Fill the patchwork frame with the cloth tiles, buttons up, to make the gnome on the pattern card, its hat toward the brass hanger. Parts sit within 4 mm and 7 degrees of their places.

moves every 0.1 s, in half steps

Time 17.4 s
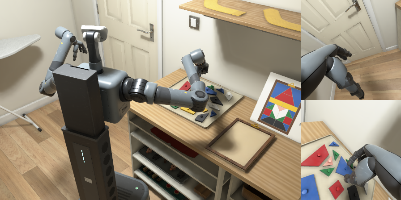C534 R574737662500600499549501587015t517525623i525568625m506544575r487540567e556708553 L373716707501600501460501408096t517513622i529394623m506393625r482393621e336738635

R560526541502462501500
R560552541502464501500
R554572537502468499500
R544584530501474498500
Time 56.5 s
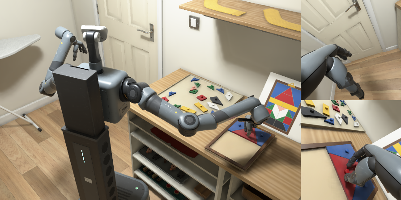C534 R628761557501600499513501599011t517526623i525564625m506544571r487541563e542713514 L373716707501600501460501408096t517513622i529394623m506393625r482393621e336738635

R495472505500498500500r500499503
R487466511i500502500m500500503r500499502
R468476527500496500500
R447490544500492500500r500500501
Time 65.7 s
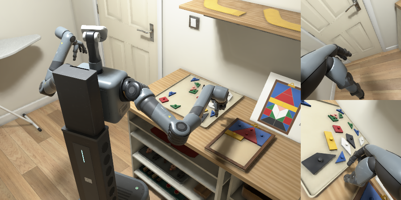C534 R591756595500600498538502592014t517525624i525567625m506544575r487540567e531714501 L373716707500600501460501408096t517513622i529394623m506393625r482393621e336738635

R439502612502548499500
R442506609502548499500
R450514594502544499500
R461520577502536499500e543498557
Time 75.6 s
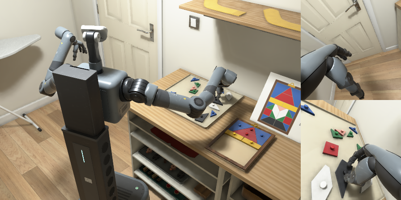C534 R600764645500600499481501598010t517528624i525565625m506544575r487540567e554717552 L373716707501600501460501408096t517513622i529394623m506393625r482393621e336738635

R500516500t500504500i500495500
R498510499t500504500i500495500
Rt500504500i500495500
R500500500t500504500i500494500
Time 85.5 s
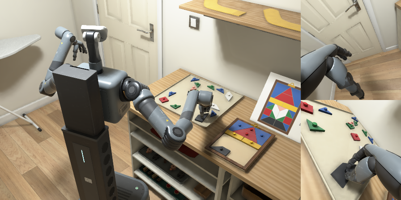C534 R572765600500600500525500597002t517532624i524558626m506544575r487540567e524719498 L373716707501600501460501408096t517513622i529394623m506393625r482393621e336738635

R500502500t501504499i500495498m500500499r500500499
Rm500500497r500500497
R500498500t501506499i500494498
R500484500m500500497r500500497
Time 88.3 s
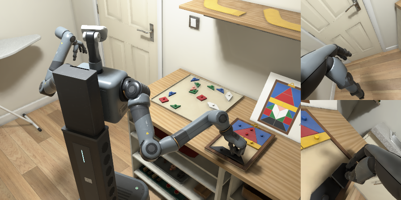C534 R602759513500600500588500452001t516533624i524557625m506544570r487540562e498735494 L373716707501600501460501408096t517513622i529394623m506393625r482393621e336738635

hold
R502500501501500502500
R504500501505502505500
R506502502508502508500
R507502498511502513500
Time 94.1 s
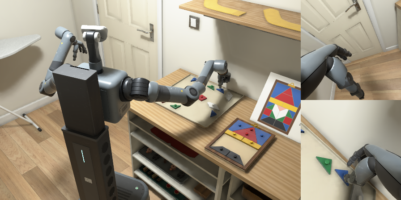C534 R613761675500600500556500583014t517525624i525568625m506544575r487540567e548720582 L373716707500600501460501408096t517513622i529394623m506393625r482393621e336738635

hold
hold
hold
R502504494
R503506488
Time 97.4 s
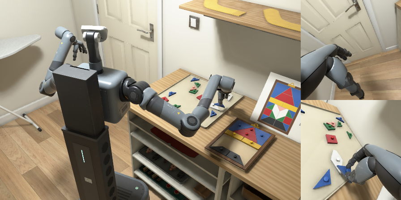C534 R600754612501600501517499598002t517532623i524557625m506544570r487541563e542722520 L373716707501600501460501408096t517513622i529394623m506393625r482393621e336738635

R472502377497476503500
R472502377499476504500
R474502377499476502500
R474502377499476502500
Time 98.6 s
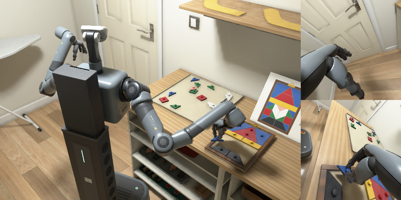C534 R584757540500600501469500595002t517532623i524557625m506544570r487541563e513726494 L373716707501600501460501408096t517513622i529394623m506393625r482393621e336738635

R499518489
hold
hold
R500500500
hold
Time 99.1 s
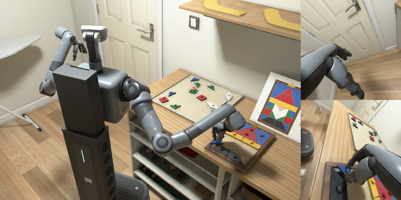C534 R584759539500600500468500595002t517532623i524557625m506544570r487541563e512726494 L373716707501600501460501408096t517513622i529394623m506393625r482393621e336738635

hold
R499502498499496498500
R497502495499492498500
R497504497499496498500
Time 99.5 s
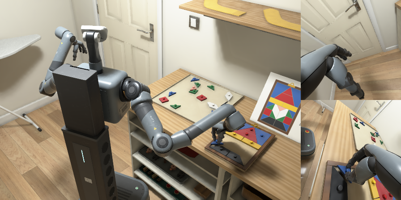C534 R583759538501600500466501594002t517532623i524557625m506544570r487541563e512726494 L373716707501600501460501408096t517513622i529394623m506393625r482393621e336738635

R498506499
R500508500
R500508500
R500510500
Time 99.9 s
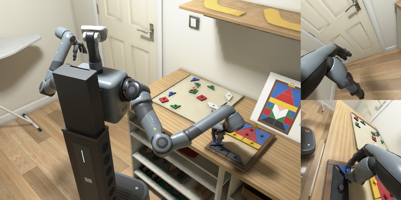C534 R583761538502600499466501594002t517532623i524557625m506544570r487541563e511727494 L373716707501600501460501408096t517513622i529394623m506393625r482393621e336738635

R498510499
R496506499
R493504496
R491504496
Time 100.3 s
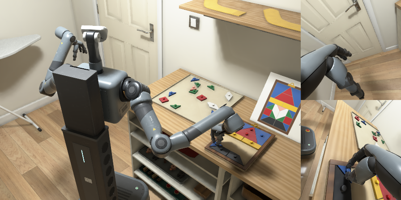C534 R582763538502600499466501594002t517532623i524557625m506544570r487541563e510727494 L373716707501600501460501408096t517513622i529394623m506393625r482393621e336738635

R491504496
hold
R498504499
R500504500
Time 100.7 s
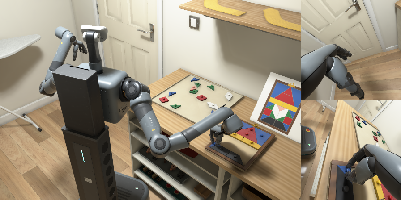C534 R581763537502600499466501594002t517532623i524557625m506544570r487541563e509728493 L373716707501600501460501408096t517513622i529394623m506393625r482393621e336738635

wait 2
R500500500t500502500i500498500r500500499
Rt500501500i500499500r500500499
R500498500t500499500i500501500r500500501
Rt500498500i500502500r500500501
R500498500t500498500i500502500
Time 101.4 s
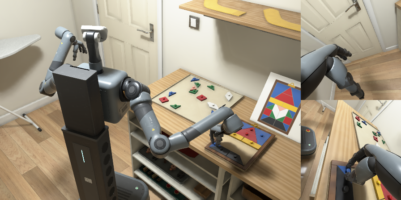C534 R581763537502600499466501594004t517530624i525558625m506544570r487541563e509728493 L373716707501600501460501408096t517513622i529394623m506393625r482393621e336738635

R500496500t500497500i500503500
R500490500t500493500i501509500m500500502r500500501
R499482502t501495500m500500503r500499502
R500472508t500498500m500500504r500499503
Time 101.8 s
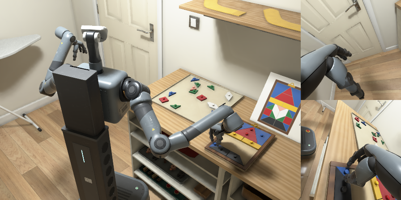C534 R581760537502600499466501594014t517525624i525567625m506543572r487540565e509727493 L373716707501600501460501408096t517513622i529394623m506393625r482393621e336738635

R499468518500502500500e507486496
R497476545500508500500
R496488571500512500500
R496496600500516500500m500500501
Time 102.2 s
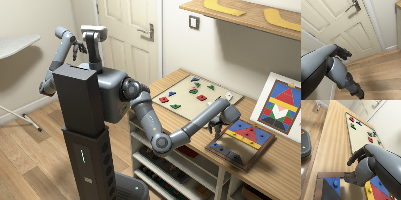C534 R581756549502600499472502596014t517525624i525568625m506544574r487540566e511726493 L373716707501600501460501408096t517513622i529394623m506393625r482393621e336738635

R496500619500520500500
R494500625500522500500
R492498624502522499500
R492498624502522499500
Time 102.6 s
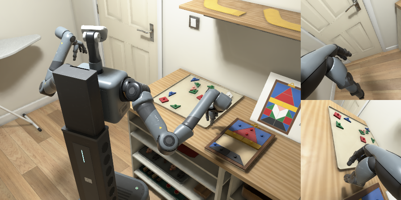C534 R579756576501600499488502599014t517525624i525568625m506543575r487540566e518729499 L373716707500600501460501408096t517513622i529394623m506393625r482393621e336738635

R494500627502522499500
R494500627502522499500
R494500627502522499500
R494500627502522499500
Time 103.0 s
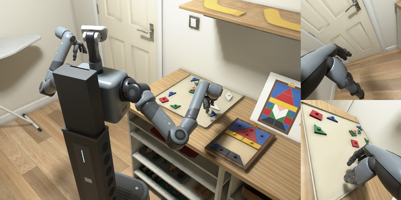C534 R578756604501600499504501600014t517525624i525568625m506543575r487540566e529729508 L373716707500600501460501408096t517513622i529394623m506393625r482393621e336738635

R494500625502522499500
R494498625501522498500
R496498625501522498500
R496500625502522499500
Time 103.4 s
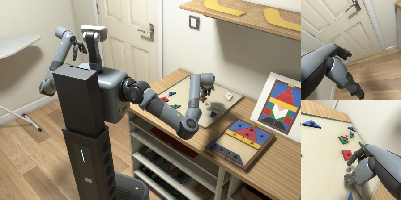C534 R576756631500600498520501598014t517525624i525568625m506543575r487540566e541727524 L373716707500600501460501408096t517513622i529394623m506393625r482393621e336738635

R496500625502522499500
R496498627502522499500
R494498627502522499500
R494500627502522499500
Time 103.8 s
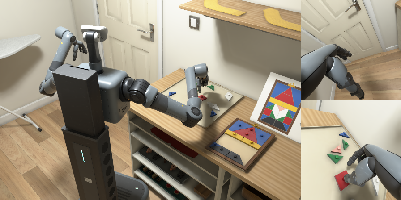C534 R575756655500600499534501594014t517525624i525568625m506543575r487540566e549728548 L373716707500600501460501408096t517513622i529394623m506393625r482393621e336738635

R494500627502522499500
R494500627502522499500
R496500627502522499500
R496502627502522499500
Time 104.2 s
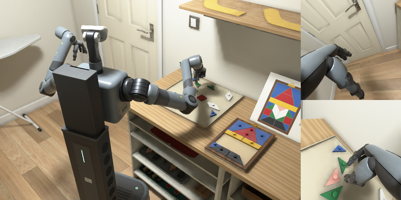C534 R574756686499600500551501586014t517525624i525568625m506543575r487540566e546728576 L373716707500600501460501408096t517513622i529394623m506393625r482393621e336738635

R495506623501522498500
R494514608501520496500
R494520587501516496500
R496522555502510499500
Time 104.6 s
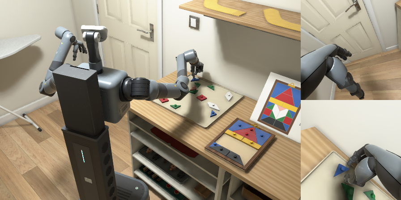C534 R572759708499600499561501579014t517525624i525568625m506543575r487540566e536723600 L373716707500600501460501408096t517513622i529394623m506393625r482393621e336738635

R499518529
R502512509501502498500
hold
hold
hold
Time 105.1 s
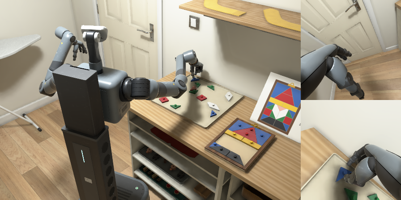C534 R572762710500600500563500578014t517525624i525568625m506543575r487540566e533722604 L373716707501600501460501408096t517513622i529394623m506393625r482393621e336738635

R502514501t500505500i499494500
R502526501
R500526500t500505500i499494500
R501518498t500504500i499494500
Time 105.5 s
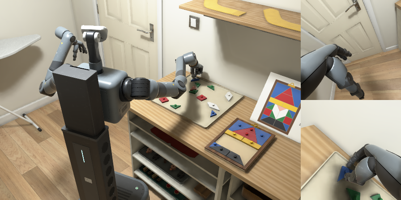C534 R573766710500600500563500578006t517530624i525562625m506543575r487540566e533723604 L373716707501600501460501408096t517513622i529394623m506393625r482393621e336738635

R501510498t500504500i499494500
Rt500504500i499493500
Rt500501500i499496499
Rt501503499i500494498m500500498r500500499
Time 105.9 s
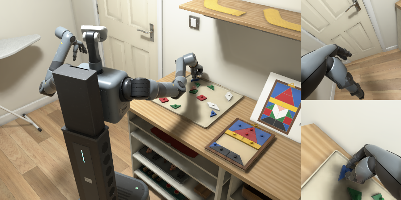C534 R573767710500600500563500578002t516532624i524558626m506543575r487540566e532723604 L373716707501600501460501408096t517513622i529394623m506393625r482393621e336738635

Rm500500497r500500498
R500500500m500500497r500500497
R500484500m500500497
R500464500
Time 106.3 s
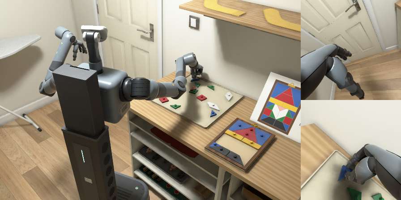C534 R573766710500600499563500578003t517532624i524558626m506544572r487540564e533723604 L373716707501600501460501408096t517513622i529394623m506393625r482393621e336738635

R500444494500502500500m500500498r500501498
R503440480500504500500
R510458455500512500500t500505499i499495498
R514482429500520500500e535520437
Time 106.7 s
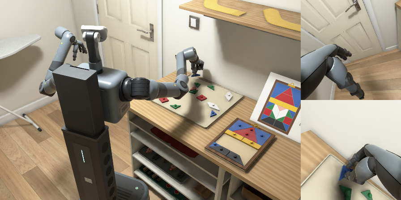C534 R573755707500600500565500576002t517532624i524557625m506544570r487541562e537723600 L373716707501600501460501408096t517513622i529394623m506393625r482393621e336738635

R519496404500526500500
R522500384499530502500
R524502378499532502500
R524502378498532501500
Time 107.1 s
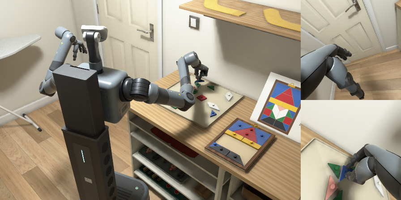C534 R578754682500600501581499559001t516532624i524557625m506544570r487541562e544730580 L373716707501600501460501408096t517513622i529394623m506393625r482393621e336738635

R522502378498532501500
R524502378498532501500
R524502378498532501500
R524502378498532499500
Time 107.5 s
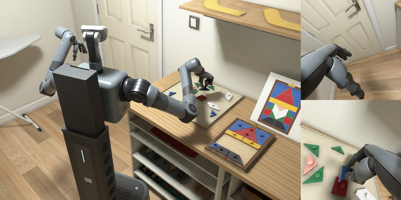C534 R583754655500600501592500538001t516532624i524557625m506544570r487541562e545734561 L373716707501600501460501408096t517513622i529394623m506393625r482393621e336738635

R524502376498532499500
R524502378498534501500
R524502378499534502500e485502417
R524502378499532502500
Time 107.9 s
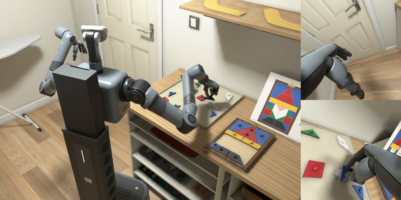C534 R588754632500600501598500518001t516532624i524557625m506544570r487541562e542736542 L373716707501600501460501408096t517513622i529394623m506393625r482393621e336738635

R524502378498532501500
R524502376498534501500
R524502376498534499500
R526502379498532499500t502505499
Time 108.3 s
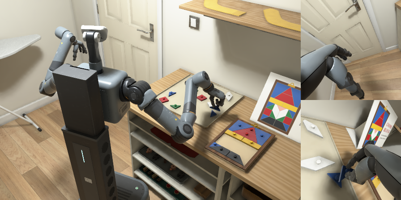C534 R593754606500600501600500494001t516532624i524557625m506544570r487541562e535738526 L373716707501600501460501408096t517513622i529394623m506393625r482393621e336738635

R524502378498532501500
R524502376498534501500e462500449
R526502379498534499500e461498451
R524502378498532499500e461500459
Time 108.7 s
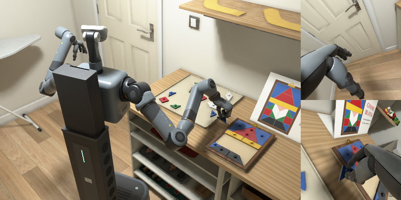C534 R599754576500600500594500467001t516532624i524557625m506544570r487541562e526738515 L373716707501600501460501408096t517513622i529394623m506393625r482393621e336738635

R524502378500532500500e464502464
R524502376500534500500e467500469
R524502376498534501500e472498474
R526500379498532501500e477494477
